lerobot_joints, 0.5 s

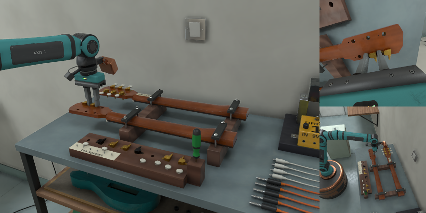R joints 14 13 83 0 83 -11, 774 -182 100, 0 0 -100, 5 100 0, 26. Base. Camera -72 -845 555, 83 37 -42, 39 -92 -4
{"j1.pos": 14.3, "j2.pos": 13.4, "j3.pos": 83.4, "j4.pos": -0.2, "j5.pos": 82.9, "j6.pos": -11.1, "grip.pos": 23, "forward.pos": 0.0, "left.pos": 0.0, "turn_left.pos": 0.0}

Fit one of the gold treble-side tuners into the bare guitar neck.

{"j1.pos": 21.1, "j2.pos": 12.2, "j3.pos": 81.0, "j4.pos": -0.2, "j5.pos": 86.4, "j6.pos": -17.9, "grip.pos": 23, "forward.pos": -0.2, "left.pos": 0.0, "turn_left.pos": 0.0}
